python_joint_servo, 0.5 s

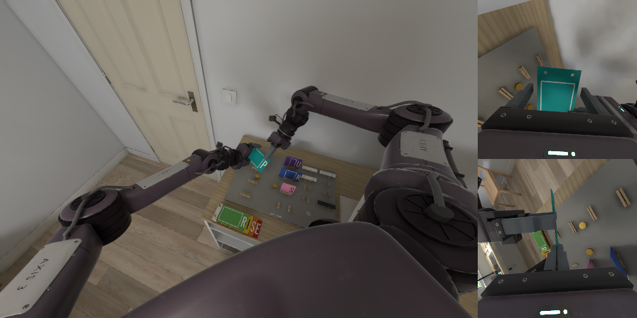R joints 76 68 -89 79 -73 31 88, 473 -344 202, -5 56 -83, 23 -80 -55, 1. L joints 66 -6 -98 59 -17 -1 -26, 526 -303 180, 23 -80 -55, 5 -56 83, 96. Torso joints 899. Base. Head -26 52. Camera 126 -40 753, 56 -27 -79, -44 -90 0
right.servo_j([1.322, 1.187, -1.549, 1.384, -1.279, 0.534, 1.532])
right.gripper.move(0.001)
left.servo_j([1.155, -0.101, -1.715, 1.022, -0.300, -0.018, -0.460])
left.gripper.move(0.096)
torso.move(0.899)
base.move(0.000, 0.000, 0.000)
head.move(-0.450, 0.899)

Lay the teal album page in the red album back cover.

right.servo_j([1.322, 1.189, -1.549, 1.388, -1.278, 0.532, 1.532])
right.gripper.move(0.000)
left.servo_j([1.154, -0.102, -1.716, 1.020, -0.299, -0.019, -0.461])
